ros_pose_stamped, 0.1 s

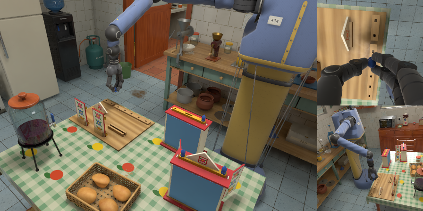R 522 -847 172, 1 -1 -100, -99 10 -1, 5, tips 0 -15 176, 15 12 178, -15 13 178. Base. Camera 1488 8 880, -74 -40 -55, -50 86 6
pose: {position: {x: 0.5215, y: -0.8466, z: 0.1724}, orientation: {x: 0.671, y: -0.742, z: 0.009, w: 0.000}}
gripper: {position: 0.0047}
thumb: {thumb_x: 0.0000, thumb_y: -0.0147, thumb_z: 0.1760}
index: {index_x: 0.0152, index_y: 0.0125, index_z: 0.1778}
middle: {middle_x: -0.0152, middle_y: 0.0126, middle_z: 0.1781}
base: {forward: 0.0000, left: 0.0000, turn_left: 0.000}

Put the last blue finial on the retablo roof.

pose: {position: {x: 0.5330, y: -0.7863, z: 0.1917}, orientation: {x: 0.671, y: -0.742, z: 0.004, w: -0.001}}
gripper: {position: 0.0000}
thumb: {thumb_x: 0.0000, thumb_y: -0.0087, thumb_z: 0.1737}
index: {index_x: 0.0152, index_y: 0.0083, index_z: 0.1761}
middle: {middle_x: -0.0152, middle_y: 0.0059, middle_z: 0.1753}
